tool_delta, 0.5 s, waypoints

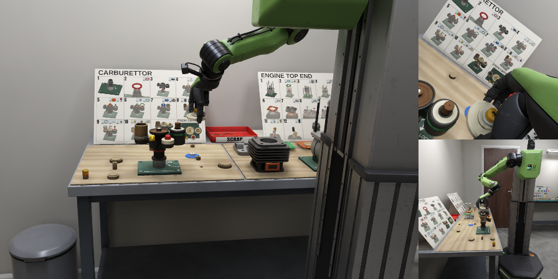R -28 246 1136, -4 100 7, -24 -8 97, 49, tips 15 16 125, 24 79 125, 6 80 125, -10 42 56. Base. Camera 414, 1 27 96, 100 -4 0

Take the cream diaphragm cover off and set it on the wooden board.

R415489564507497534485t504540488i497478495m500481495r500499501
